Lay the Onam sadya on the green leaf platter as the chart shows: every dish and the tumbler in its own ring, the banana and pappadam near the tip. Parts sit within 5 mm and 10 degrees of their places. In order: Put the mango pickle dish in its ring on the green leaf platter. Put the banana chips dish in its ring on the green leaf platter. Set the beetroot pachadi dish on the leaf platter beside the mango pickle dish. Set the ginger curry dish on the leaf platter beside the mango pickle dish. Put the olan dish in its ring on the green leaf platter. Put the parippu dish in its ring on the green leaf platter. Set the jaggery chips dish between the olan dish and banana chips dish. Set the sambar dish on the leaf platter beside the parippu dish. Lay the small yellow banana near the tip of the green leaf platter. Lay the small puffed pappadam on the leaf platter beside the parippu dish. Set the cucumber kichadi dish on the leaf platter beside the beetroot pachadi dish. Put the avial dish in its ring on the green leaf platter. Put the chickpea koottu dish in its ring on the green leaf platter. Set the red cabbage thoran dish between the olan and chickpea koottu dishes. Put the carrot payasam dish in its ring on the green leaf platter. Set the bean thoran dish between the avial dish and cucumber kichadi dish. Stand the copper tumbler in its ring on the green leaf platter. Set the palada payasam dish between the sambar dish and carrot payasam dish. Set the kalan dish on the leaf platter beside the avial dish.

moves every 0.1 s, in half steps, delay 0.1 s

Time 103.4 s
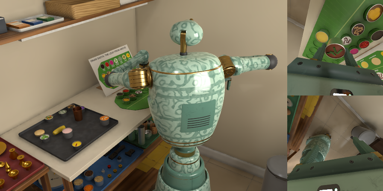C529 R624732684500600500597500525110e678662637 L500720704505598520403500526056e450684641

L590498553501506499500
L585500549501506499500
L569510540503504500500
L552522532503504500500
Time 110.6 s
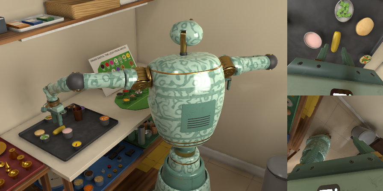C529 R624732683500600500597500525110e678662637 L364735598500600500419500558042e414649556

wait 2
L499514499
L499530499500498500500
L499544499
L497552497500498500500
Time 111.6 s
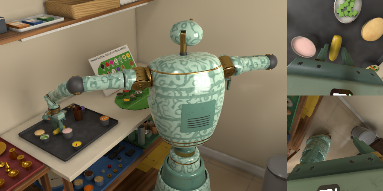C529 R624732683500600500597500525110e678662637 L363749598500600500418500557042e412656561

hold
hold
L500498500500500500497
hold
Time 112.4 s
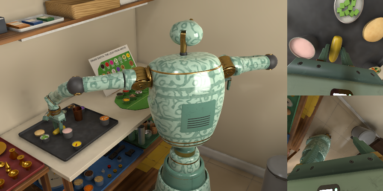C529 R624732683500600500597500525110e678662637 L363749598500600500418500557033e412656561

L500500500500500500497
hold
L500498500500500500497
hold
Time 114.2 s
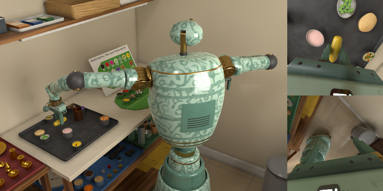C529 R624732683500600500597500525110e678662637 L371733600499600500423499564028e415645553

L592494536500534497500
L598498539500536497500
L599500543501536499500
L599500546501536499500
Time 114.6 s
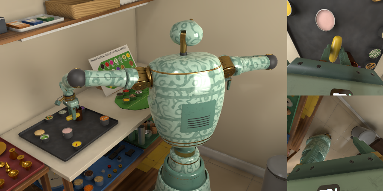C529 R624732683500600500597500525110e678662637 L391731609499600500442500581028e417641551

L598500547500536497500
L597498549500536497500
L595500550501536499500
L594500552501536499500
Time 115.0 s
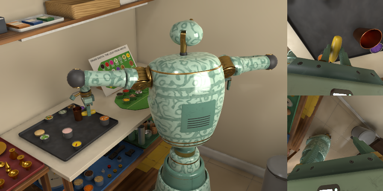C529 R624732683500600500597500525110e678662637 L412731620500600500466500594028e414646556

L593498553500536500500
L593498556500536500500
L588500558501534499500
L590500559501536499500e496586572
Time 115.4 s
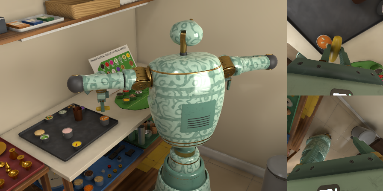C529 R624732683500600500597500525110e678662637 L433732632500600500493500600028e411661567

L589498560501536499500e503578585
L587498562500536500500e512574596
L587500562500536500500e522570602
L586500563501536499500e531560602
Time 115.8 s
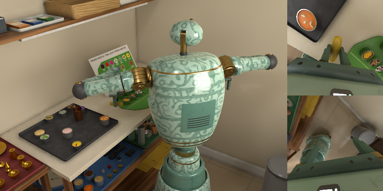C529 R624732683500600500597500525110e678662637 L452732645500600500521500598028e413678588

L584498565501536499500e539548602
L582498565500534500500e546538600
L577498561500532500500
L567500557501530499500
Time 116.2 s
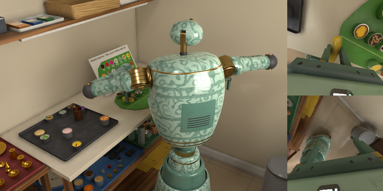C529 R624732683500600500597500525110e678662637 L471732660500600499546501589028e423687610

L555506546501524499500
L544512535503518500500
L526518522503510500500
L512520511501506499500
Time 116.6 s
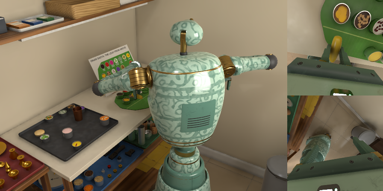C529 R624732683500600500597500525110e678662637 L482734669500600500561500579028e431691620

L503512503
hold
hold
hold
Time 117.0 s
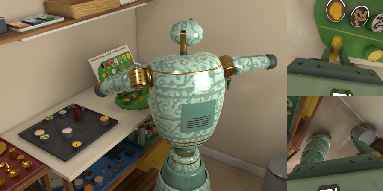C529 R624732683500600500597500525110e678662637 L483736670501600500562500579028e432692620

hold
L501512501500498500500
L502528504
L502544504
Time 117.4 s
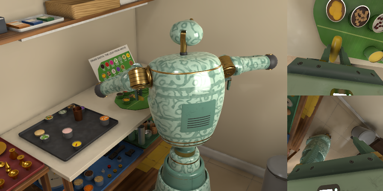C529 R624732683500600500597500525110e678662637 L483739671501600500561500579028e433694619

L500552503500498500500
L500542500
L500528500e510524490
L500514500
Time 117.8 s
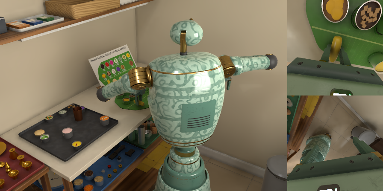C529 R624732683500600500597500525110e678662637 L483748671501600500561500580028e435700617

L501508499500500500514
hold
hold
hold
hold
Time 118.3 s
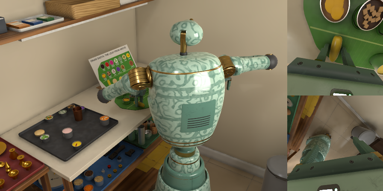C529 R624732683500600500597500525110e678662637 L483749671501600500561500580042e436701617

hold
L499486499
L499468499
L494450497501500501500
L488438492501498501500
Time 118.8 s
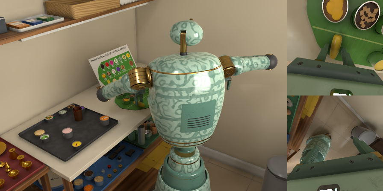C529 R624732683500600500597500525110e678662637 L482743671500600500560500580042e434697618

L477440481501496501500
L461450469500494503528
L440470453502492504500
L424486441502490504500
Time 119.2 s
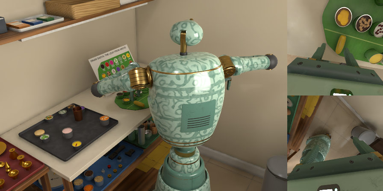C529 R624732684500600500597500525110e678662637 L474732664498600502557499582070e425688612

L415496432502488504500
L413500432503486506500e457472397
L411500431502486507500
L412500430502488507500
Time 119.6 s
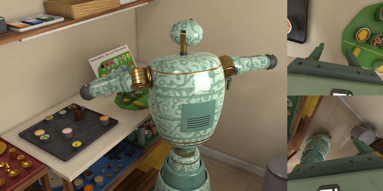C529 R624732683500600500597500525110e678662637 L452732648493600504548500588070e415681590

L414500431502488507500
L414500431502486507500
L413498432503486506500
L411498431503488506500
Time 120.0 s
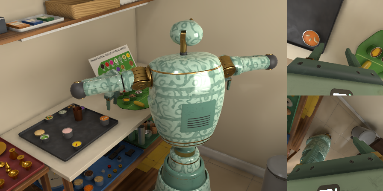C529 R624732683500600500597500525110e678662637 L436732634488599506539499592070e411662568

L410498433502488507500
L410500435502486507500
L409498440502486507500e524430454
L407498441502486507500e524446459
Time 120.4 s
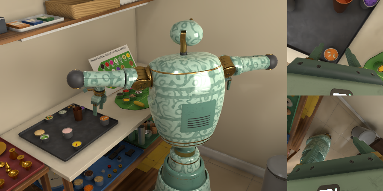C529 R624732683500600500597500525110e678662637 L415732620482598506530500595070e415642555

L406498443502488507500e522458471
L405500444502488507500e519468474
L402500447502486507500
L399498450502486507500
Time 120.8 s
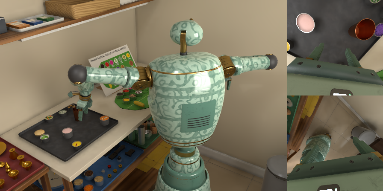C529 R624732683500600500597500525110e678662637 L391732606476597505519499598070e419635549

L399498456500488508500
L398500460499488507500
L394500464499486507500
L393500469500486508500e489530506
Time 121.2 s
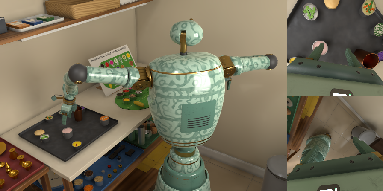C529 R624732683500600500597500525110e678662637 L371731599472596503511500599070e419636549

L393500474500488508500
L393500483500488508500
L399500491502488507500
L409500498500490506500
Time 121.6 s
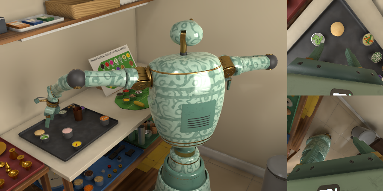C529 R624732683500600500597500525110e678662637 L344731594467594501501499600070e415645554

L424504503499492507500
L444510505500494506500
L466516504
L486520503
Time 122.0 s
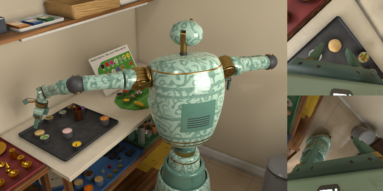C529 R624732683500600500597500525110e678662637 L334733594465594500497499600070e412656561

L497514503499500501500
hold
hold
hold
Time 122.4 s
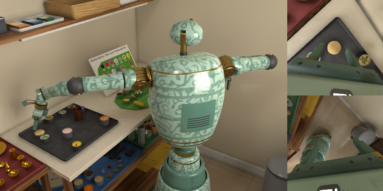C529 R624732683500600500597500525110e678662637 L334735594464593499497500600070e412657562

hold
L503512500
L507528501
L506544503
L504550501
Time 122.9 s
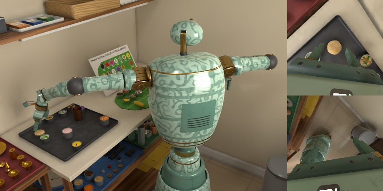C529 R624732683500600500597500525110e678662637 L334739594464593499497500600070e411659563

L504544501
L503528500
L501514499
L501506499
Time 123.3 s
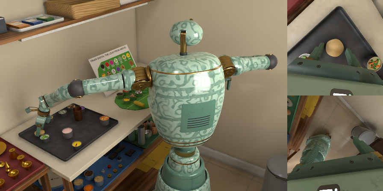C529 R624732683500600500597500525110e678662637 L335748595464593499497500600070e411663566

L500502500
hold
L500500500500500500497
hold
